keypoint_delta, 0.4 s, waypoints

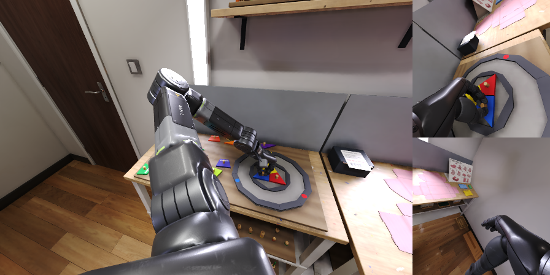R 364 30 -411, 0 100 0, 98 0 19, 96, tips 15 -12 123, 21 106 124, 4 106 125, -13 107 122, -28 104 102. L 221 534 453, -3 100 2, -97 -3 -24, 5, tips 15 -37 125, 24 -55 125, 7 -57 126, -10 -40 63, -21 -39 57. Base. Head 79 36. Camera 582, -3 59 81, 100 5 0

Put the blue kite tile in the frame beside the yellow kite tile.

R500500500 L501502499503499502495499500t500501500i500502499m500501500r500500500l500500500 B500500500
